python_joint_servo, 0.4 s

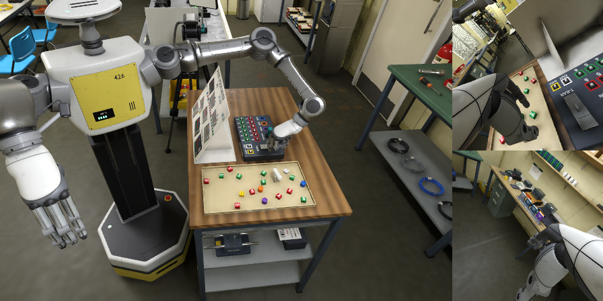R joints 79 66 -37 102 -107 98 -133, 606 -222 423, 0 0 -100, 100 0 0, 104, tips 9 -10 133, 25 112 135, 7 113 135, -11 113 131. L joints 60 90 -91 75 -38 81 52, 474 521 123, -1 0 -100, 32 95 0, 24, tips 14 -23 134, 16 -79 135, 6 -47 80, -11 -43 71. Torso joints 788. Base. Camera 1033 -152 899, -59 43 -69, 57 82 3
right.servo_j([1.382, 1.148, -0.644, 1.775, -1.865, 1.716, -2.317])
right.gripper.move(0.104)
right.move_thumb(0.009, -0.010, 0.133)
right.move_index(0.025, 0.112, 0.135)
right.move_middle(0.007, 0.113, 0.135)
right.move_ring(-0.011, 0.113, 0.131)
left.servo_j([1.053, 1.574, -1.589, 1.307, -0.667, 1.408, 0.910])
left.gripper.move(0.024)
left.move_thumb(0.014, -0.023, 0.134)
left.move_index(0.016, -0.079, 0.135)
left.move_middle(0.006, -0.047, 0.080)
left.move_ring(-0.011, -0.043, 0.071)
torso.move(0.788)
base.move(0.000, 0.000, 0.000)

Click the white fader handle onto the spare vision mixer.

right.servo_j([1.382, 1.149, -0.643, 1.777, -1.864, 1.717, -2.315])
left.servo_j([1.055, 1.414, -1.576, 1.193, -0.649, 1.345, 0.990])
left.move_ring(-0.011, -0.044, 0.071)
